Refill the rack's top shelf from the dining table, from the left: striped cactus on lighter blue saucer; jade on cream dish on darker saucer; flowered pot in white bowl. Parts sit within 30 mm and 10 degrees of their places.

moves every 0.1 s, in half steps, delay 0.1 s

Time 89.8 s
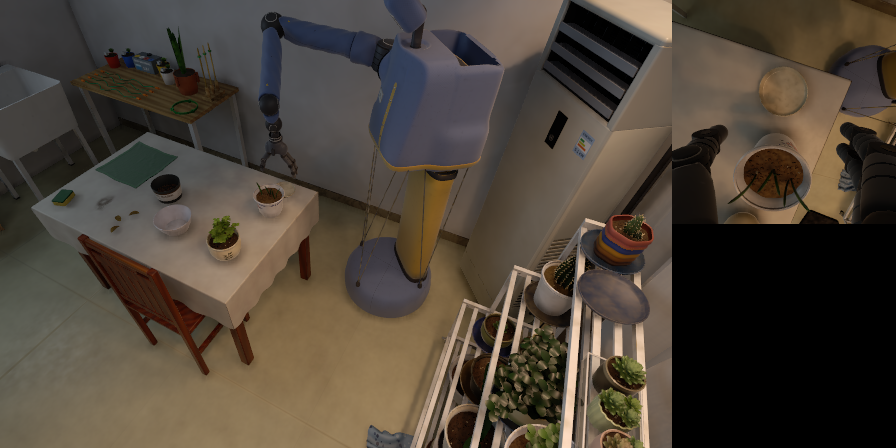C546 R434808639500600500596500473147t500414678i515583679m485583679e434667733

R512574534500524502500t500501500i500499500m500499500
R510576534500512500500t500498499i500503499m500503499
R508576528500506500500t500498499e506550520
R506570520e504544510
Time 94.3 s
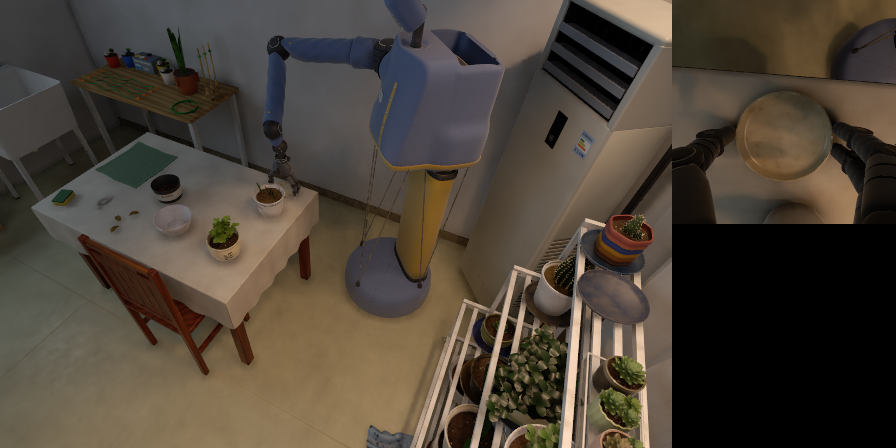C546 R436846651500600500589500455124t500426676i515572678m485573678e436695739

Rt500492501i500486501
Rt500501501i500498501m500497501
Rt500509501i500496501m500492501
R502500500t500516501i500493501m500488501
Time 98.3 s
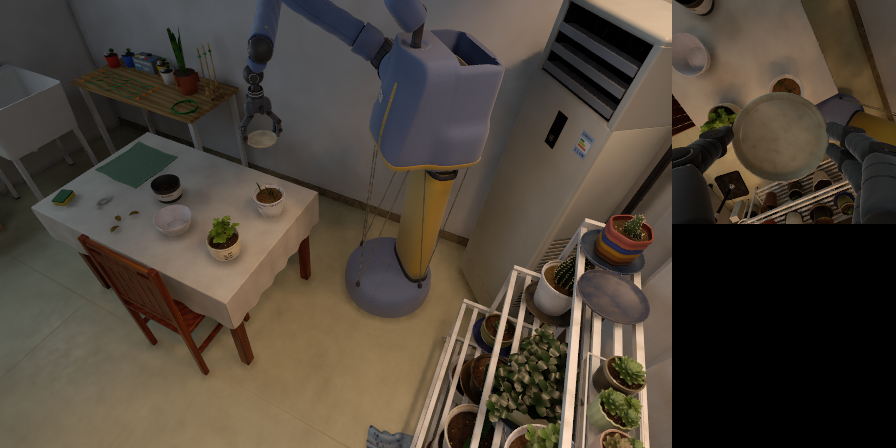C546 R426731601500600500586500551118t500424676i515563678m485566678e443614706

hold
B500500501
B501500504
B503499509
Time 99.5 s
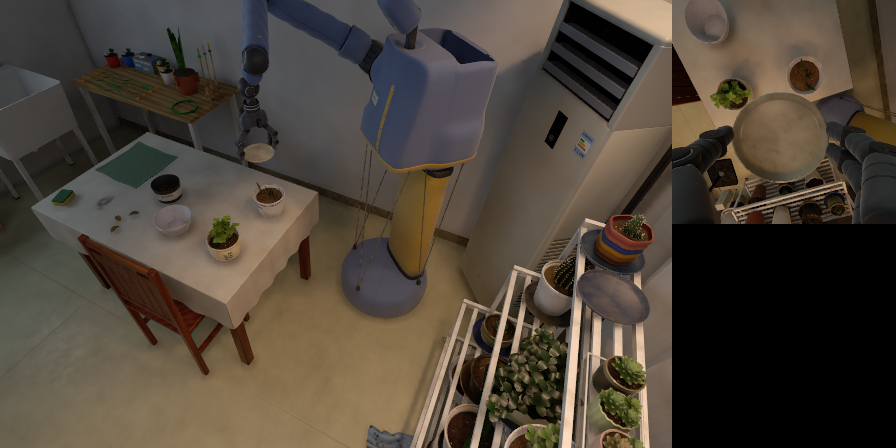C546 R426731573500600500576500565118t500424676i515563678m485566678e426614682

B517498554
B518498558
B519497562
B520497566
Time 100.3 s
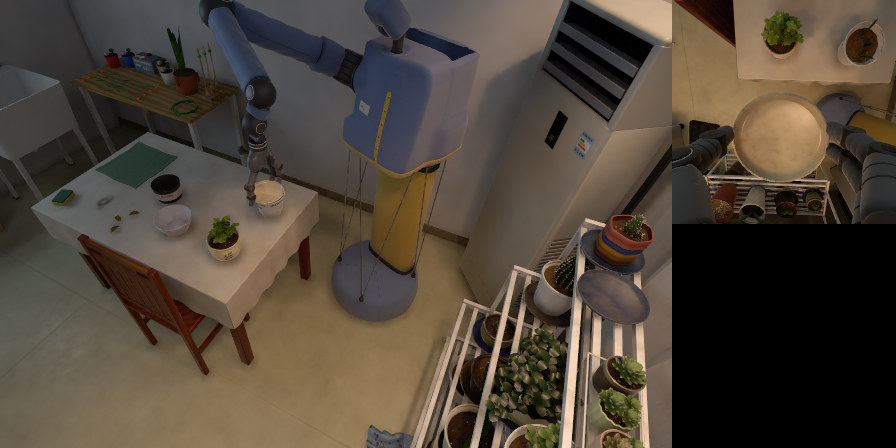C546 R441731512501600500546500589118t500424676i515563678m485566678e402614615

B525497580
B526497582
B526497584
B526497585
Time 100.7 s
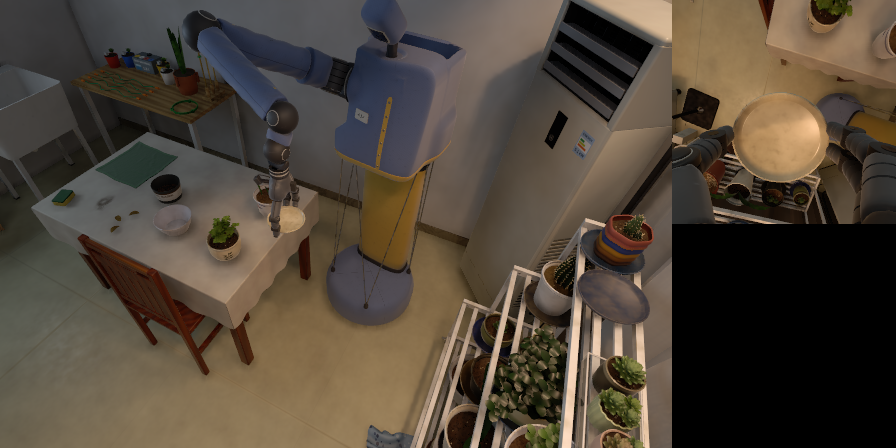C546 R463731477501600500524500597118t500424676i515563678m485566678e400614569

B526497586
B527497587
B527498587
B527498587
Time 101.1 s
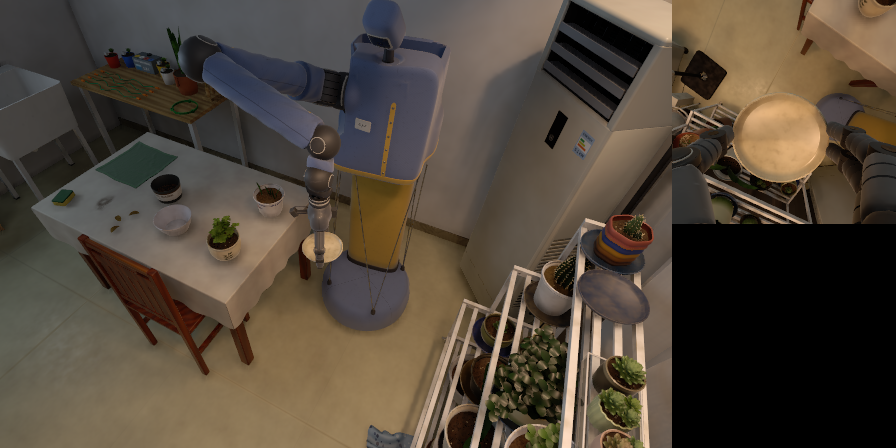C546 R496731447500600500498500600118t500424676i515563678m485566678e411614520

B527497586
B527497586
B526497585
B526497584
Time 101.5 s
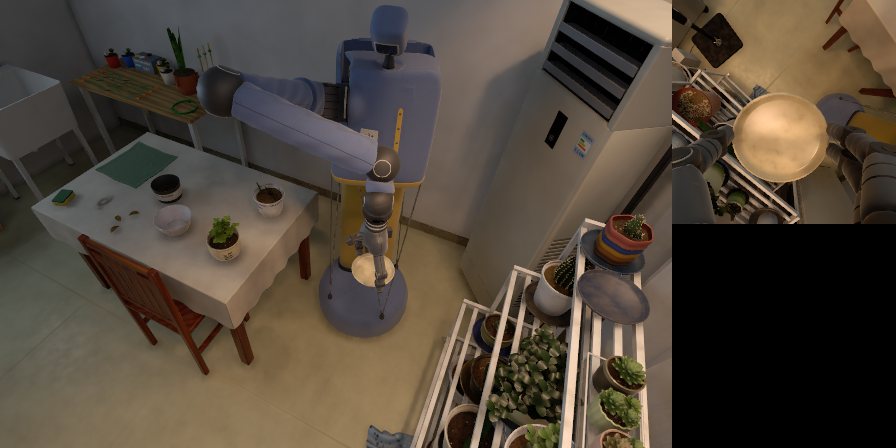C546 R534731426500600500472500596118t500424676i515563678m485566678e434614475

B526497582
B525498580
B524498578
B523497576
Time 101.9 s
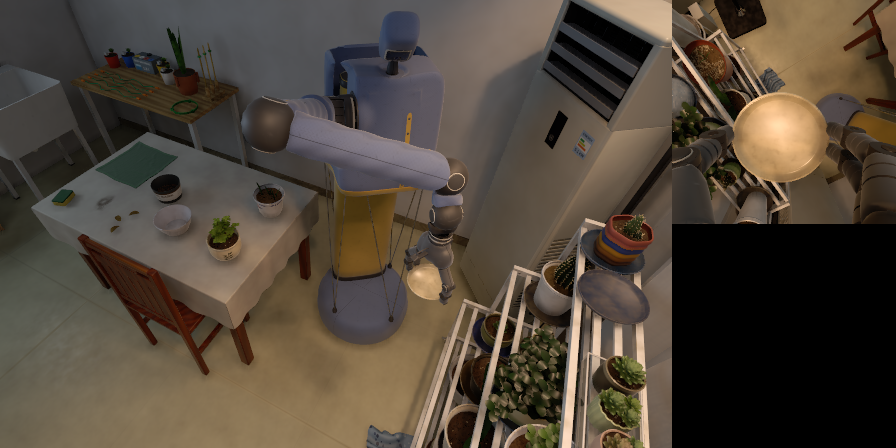C546 R575731416500600500450500586118t500424676i515563678m485566678e466614439

B522497573
B521497569
B521498565
B520498562
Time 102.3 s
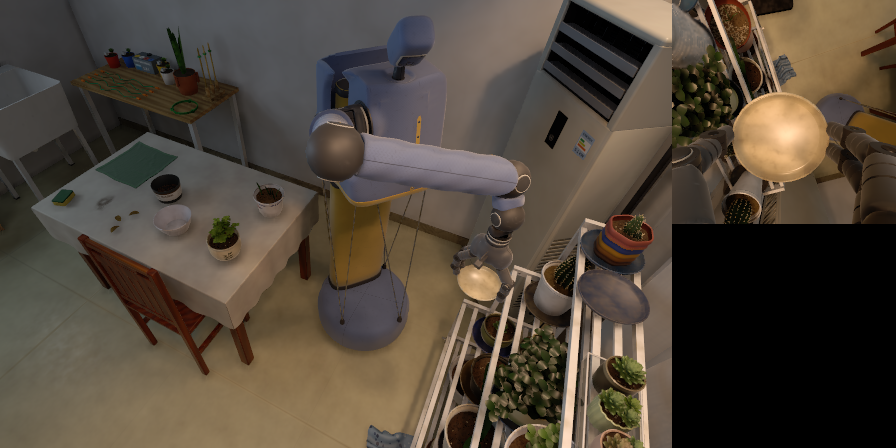C546 R611731416500600500432500574118t500424676i515563678m485566678e501614414

B518498559
B516497555
B515498550
B514498545
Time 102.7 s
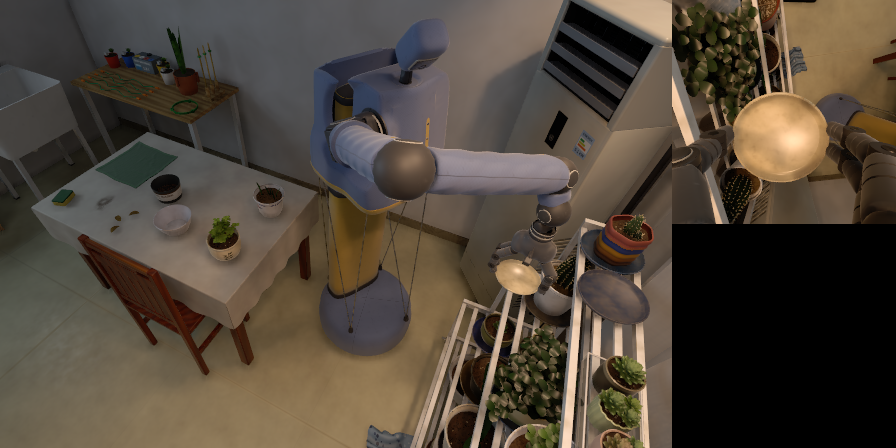C546 R640731422500600500421500561118t500424676i515563678m485566678e532614400

B513498540
B511498536
B510499531
B508499526
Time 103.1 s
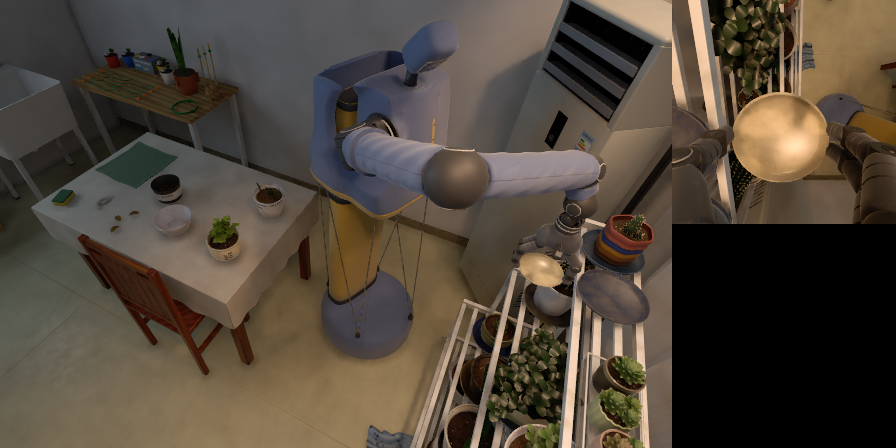C546 R658731428500600500414500551118t500424676i515563678m485566678e556614394

B506499520
B504499515
B503499510
hold
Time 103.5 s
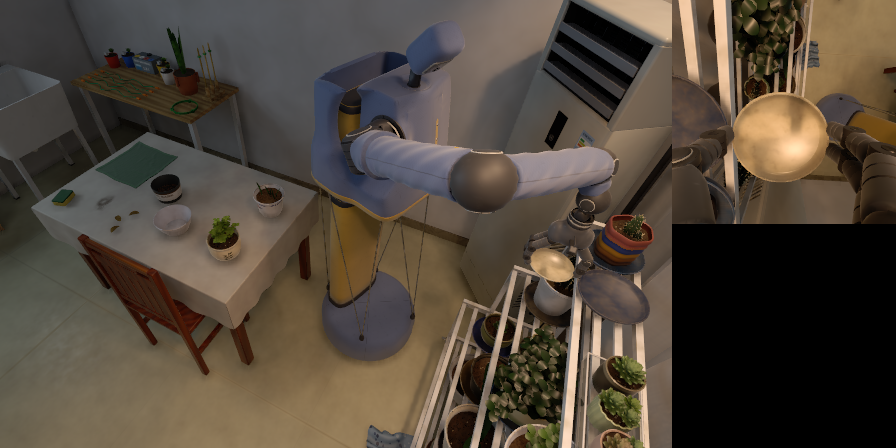C546 R667731432500600500411500546118t500424676i515563678m485566678e568614392

hold
hold
hold
R519500495
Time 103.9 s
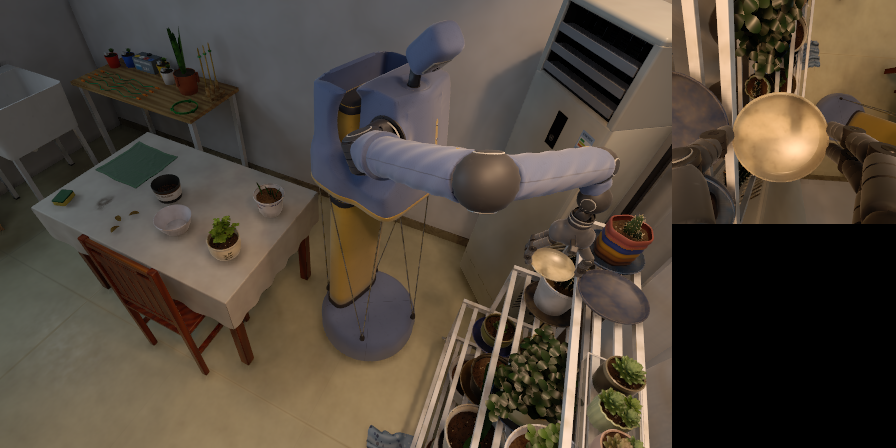C546 R668731432500600500411500546118t500424676i515563678m485566678e569614391

R539502486
R559504480
R572504474
R585506468e564512523
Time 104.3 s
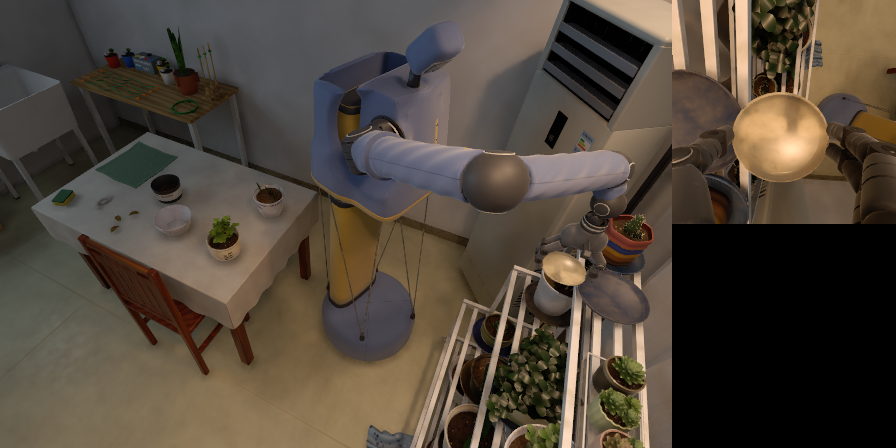C546 R677732428500600501411499546118t500424676i515563678m485566678e575615393

R593506463e571512530
R597504464
R595506464497498498500
R585508468
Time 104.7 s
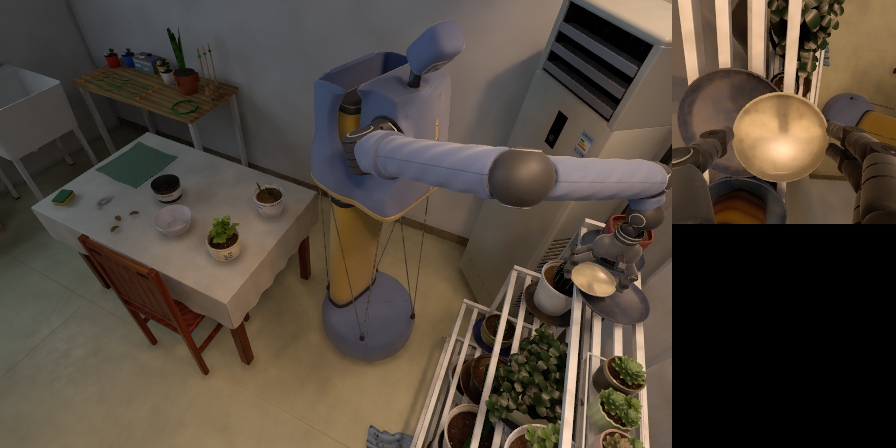C546 R697734420499600501411499546118t500424676i515563678m485566678e590618399

R573514472
R552526480
R531536491
R514534497
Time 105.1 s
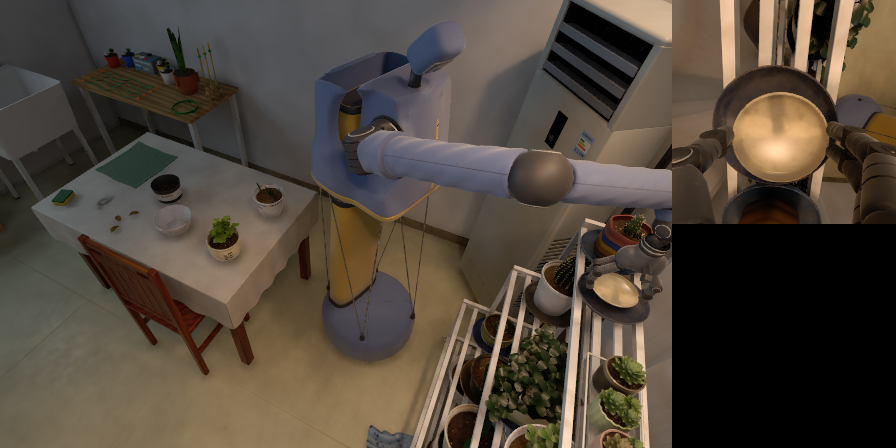C546 R711739414499600501411499545118t500424676i515563678m485566678e603623405

R503528502
R500520504
R500516504
hold
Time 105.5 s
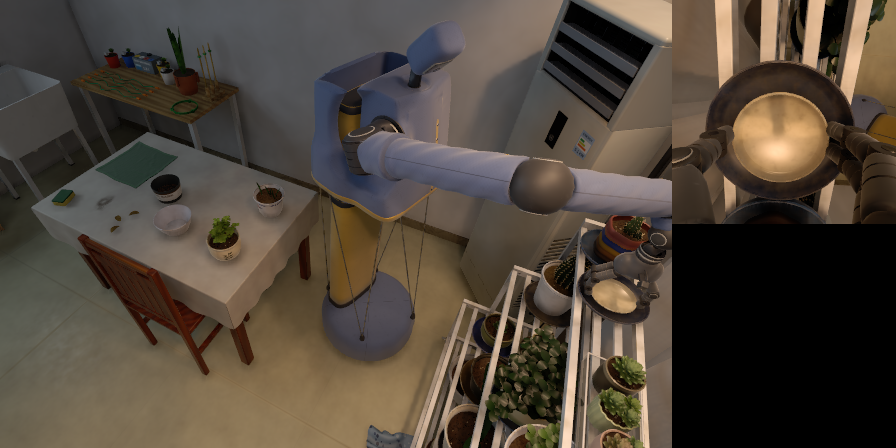C546 R712745414500600500411500545118t500424676i515563678m485566678e605627404

hold
R501498503
hold
hold
hold
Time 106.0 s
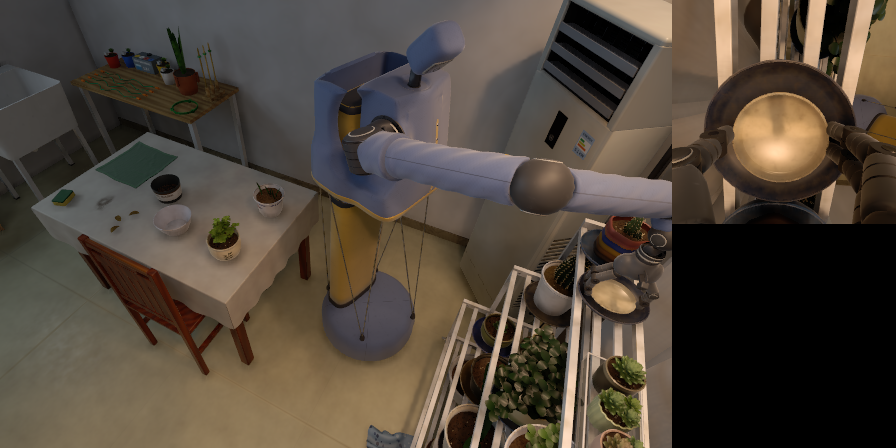C546 R712746414500600500411500545118t500424676i515563678m485567678e606628404

R500496504500500500500
hold
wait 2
Ri500490500
Rt500508501i500495500m500495500
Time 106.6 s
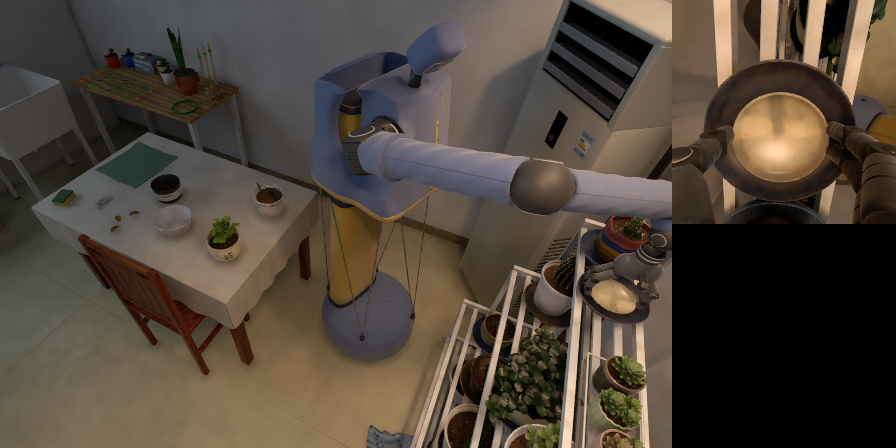C546 R712746414500600500411500545118t500424676i515563678m485567678e606628404

R501498503t500499500i500501500m500501500
Rt500498500i500501500m500502500
Rt500497500i500503500m500503500
Rt500497500i500504500m500504500
Rt500495500i500511500m500507500
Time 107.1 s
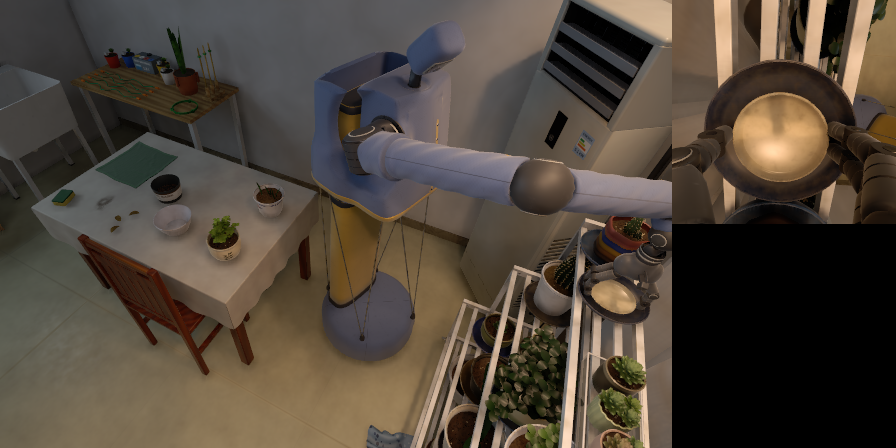C546 R712746414500600500411500545123t500421676i515565678m485569678e606628404

Rt500500501
Rt500502500m500504500
Rt500502500i500505500
Ri500505500m500503500
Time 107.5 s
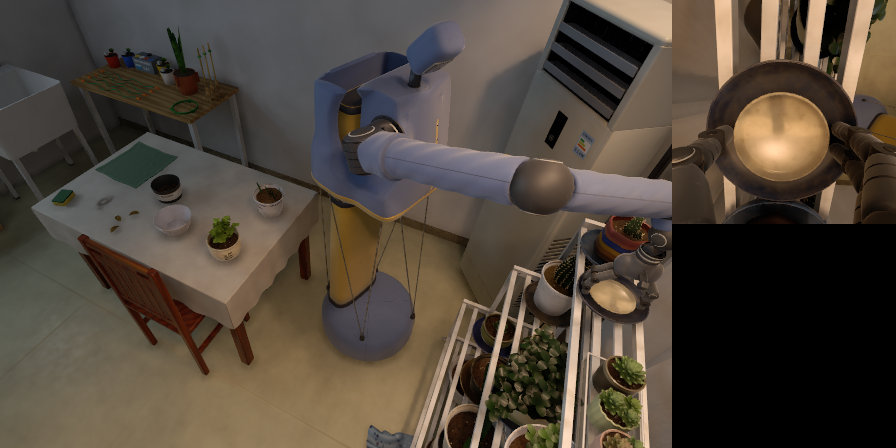C546 R712745414500600500411500545128t500422677i515573678m485574678e605628404

R498488503t500501500m500501500
R498472503i500504500
R487454510i500501500m500499500
R469440521i500499500
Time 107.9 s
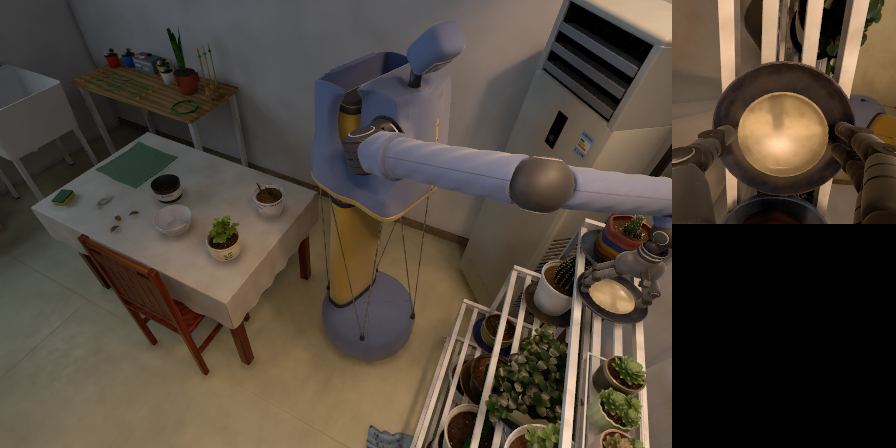C546 R712742414500600500411500545130t500424677i515577678m485576678e605627404

R444444534
R421464545
R409478549i500499500e436472475
R406484550e435452491
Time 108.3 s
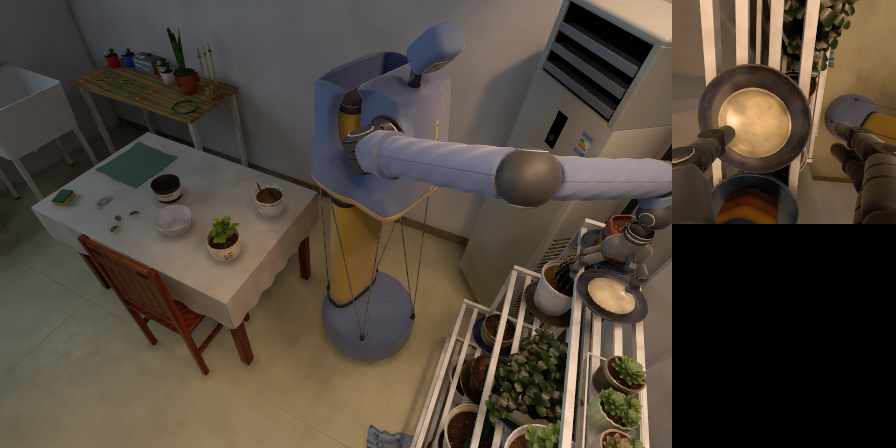C546 R698733421500600500411501545129t500424677i515576678m485575678e594619401

R411484549e440454494
R421486548e447476486
R438488539e458492484
R454492528e470498488
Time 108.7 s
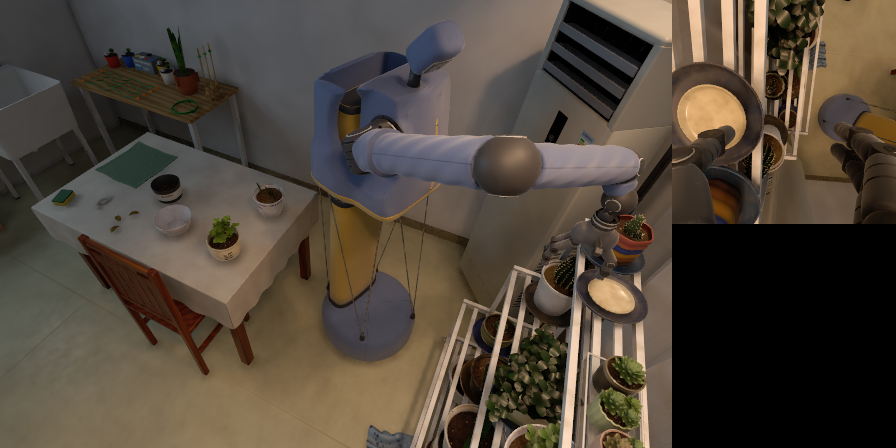C546 R680729430501600499411501545129t500424677i515575678m485575678e580610398

R473494517
hold
R500498504
hold
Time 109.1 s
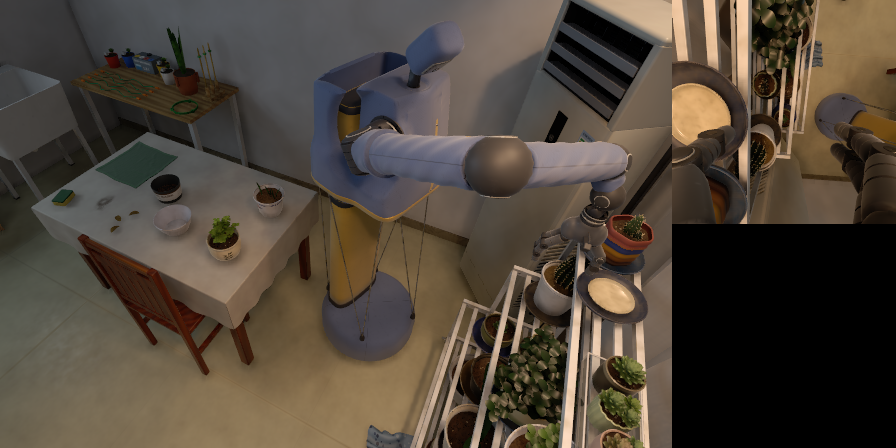C546 R675729433500600500411500545129t500424677i515575678m485575678e576609397

R500498504
B499500498
B497501492
B494502484
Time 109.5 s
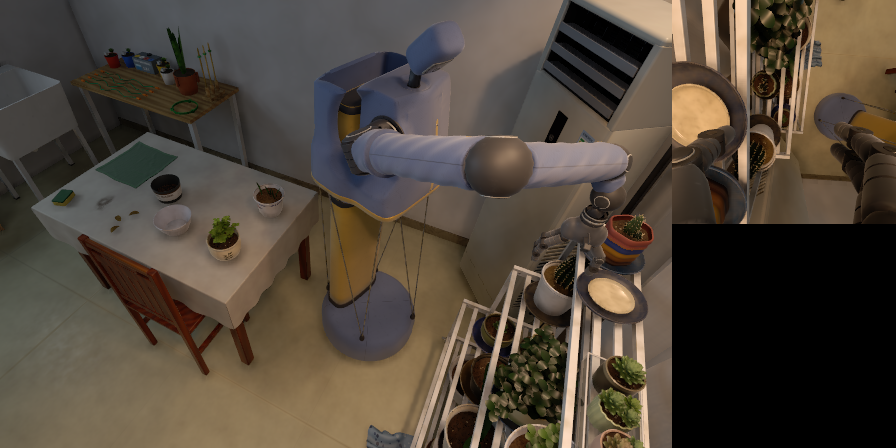C546 R675729432500600500411500545129t500424677i515575678m485575678e575609397

B490502476
B486503469
B483504461
B481505454
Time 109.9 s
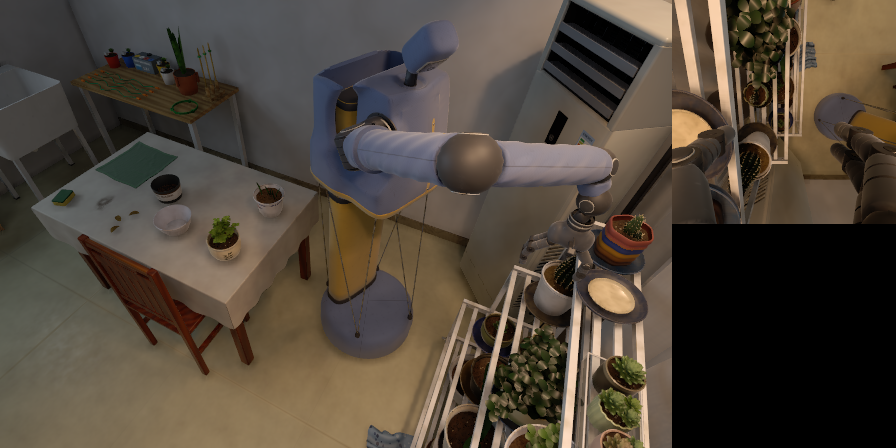C546 R662729428500600500415500552129t500424677i515575678m485575678e562609400

B479506447
B476506441
B473507435
B471508430
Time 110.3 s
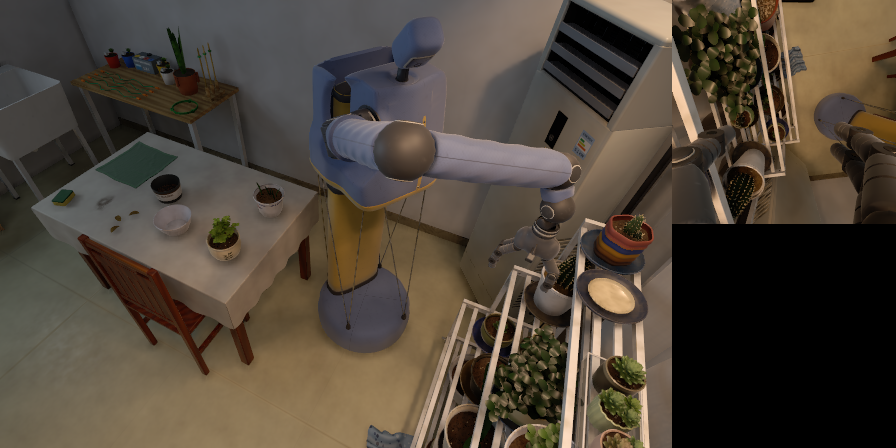C546 R634729421500600500425499566129t500424677i515575678m485575678e533609409

B470509426
B468509423
B467509420
B466509417
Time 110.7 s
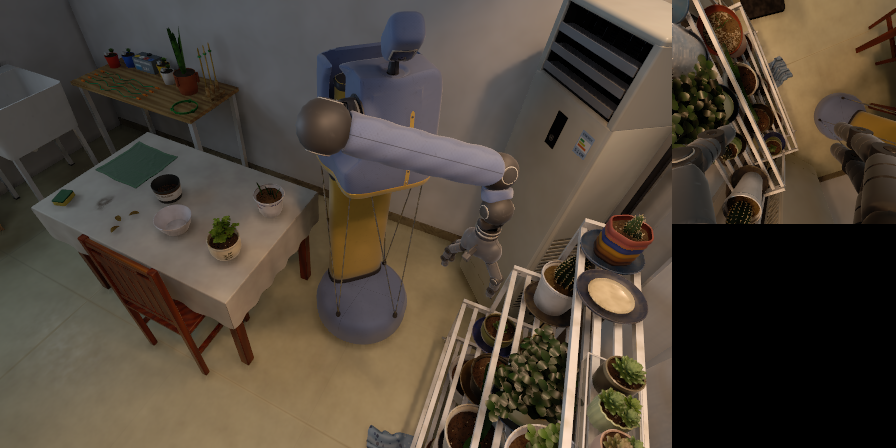C546 R595729420500600500441500581129t500424677i515575678m485575678e495609430

B466510416
B465510416
B466510417
B466510418
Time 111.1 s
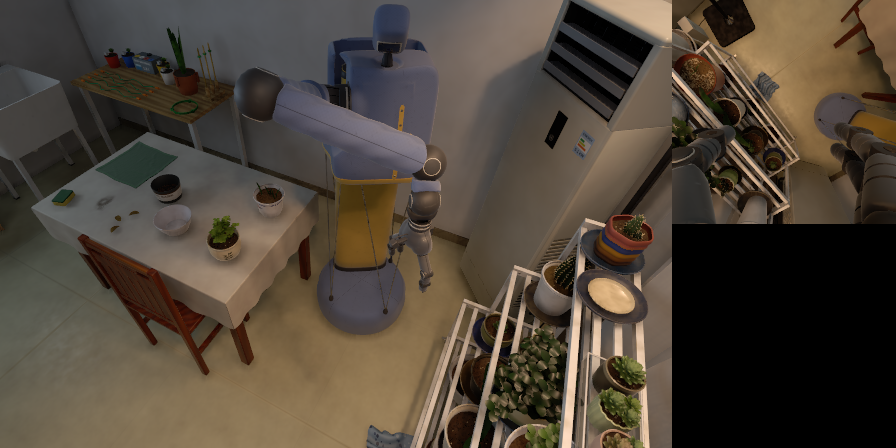C546 R552729429500600500463500593129t500424677i515575678m485575678e458609463

B467510419
B468509422
B470508426
B471508430
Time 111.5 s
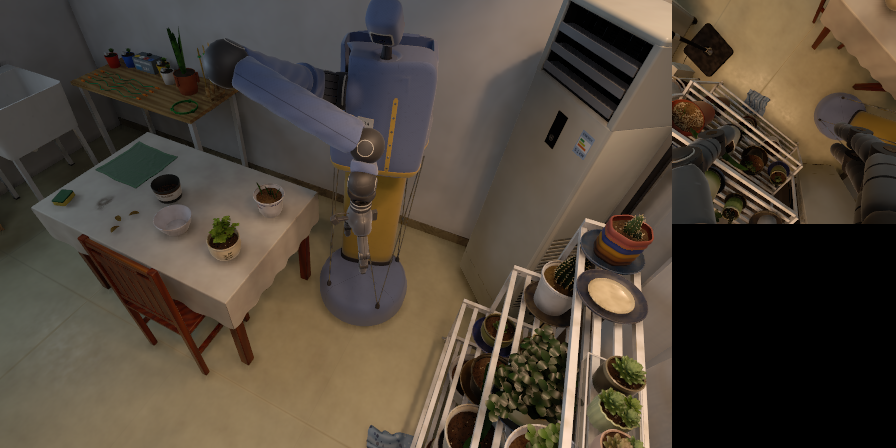C546 R516729447500600500486500599129t500424677i515575678m485575678e432610503

B473508435
B475507440
B478506446
B481505453
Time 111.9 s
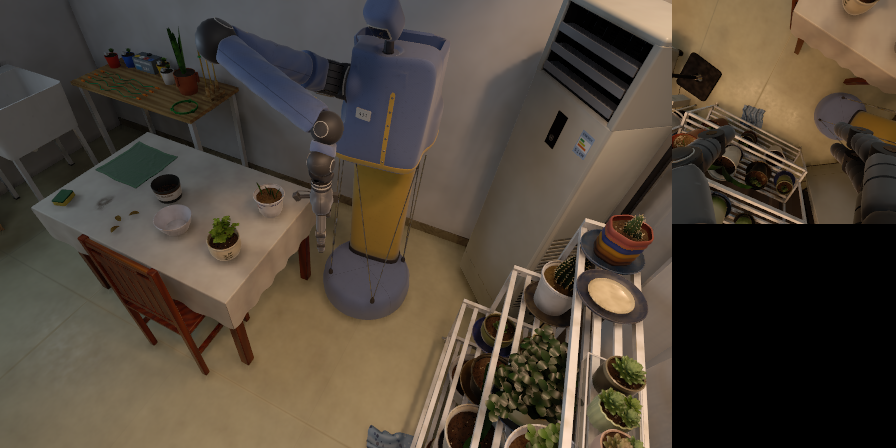C546 R490729467500600500506500600129t500424677i515575678m485575678e418610540

B484504461
B487503468
B490502475
B493502483
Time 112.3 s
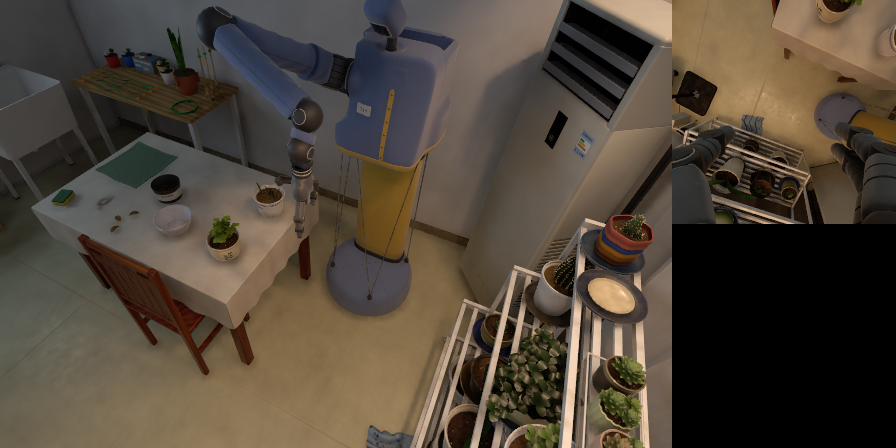C546 R476729481500600500517500599129t500424677i515575678m485575678e413610563

B496501492
hold
hold
hold
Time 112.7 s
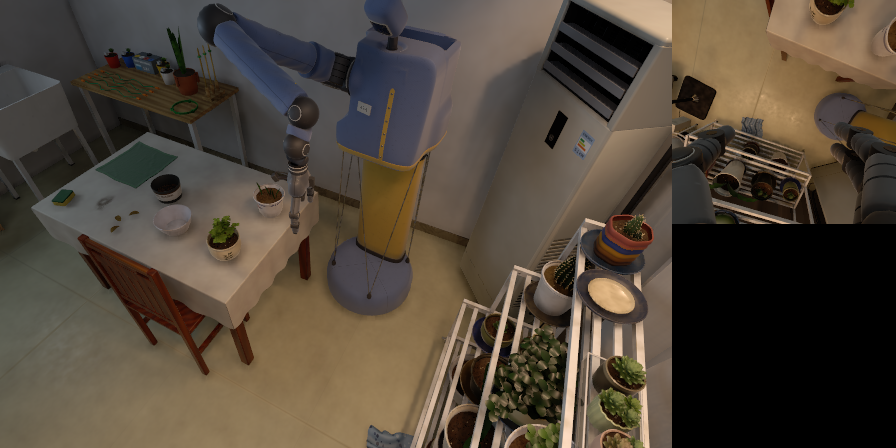C546 R474729484500600500519500598129t500424677i515575678m485575678e412610570

hold
R503498506t500499500i500501500m500501500
R488506516496504496500t500490500i500509500m500509500
R470516530493508493500t500485500i500517499m500517499
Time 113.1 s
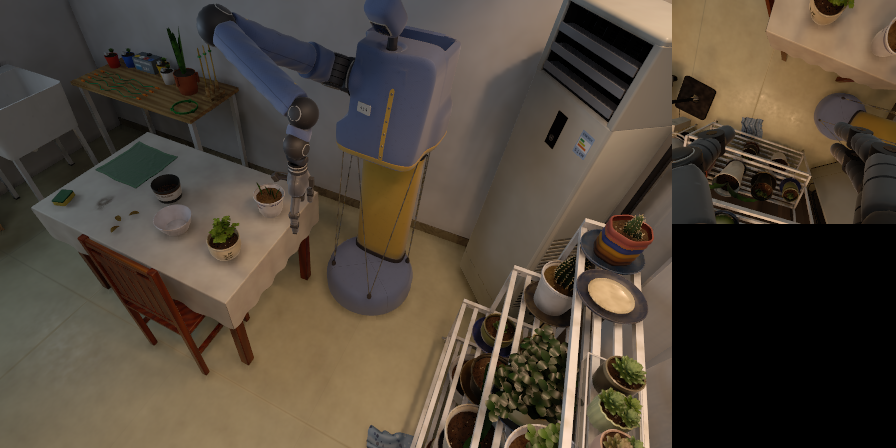C546 R474729484500600500519500598130t500423677i515576678m485576678e412610570

R450528546491510487500t500481496i500521495m500520495
R438534557488512484500t500487496m500515495e404552599
R435538562487514482500t500491496e409546616
R438536562485516481500t500494498e412552626
